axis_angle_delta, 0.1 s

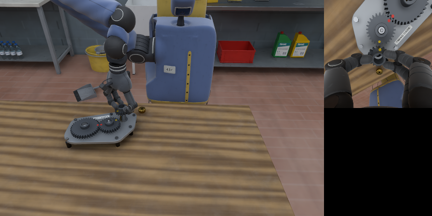R 586 -222 956, -2 -3 -100, -61 -79 3, 25, tips 0 -25 158, 15 23 160, -15 23 160. Base. Camera 1334 2 1546, -79 -7 -61, -8 100 0

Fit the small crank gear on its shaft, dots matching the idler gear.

position: 0.0 0.0 -0.1; rotation: -0.39 0.02 0.92 0.6; gripper: 1.0; thumb: 0.0 1.6 -0.8; index: 0.0 -1.5 -0.8; middle: 0.0 -1.5 -0.8
base: 0.0 0.0 0.0
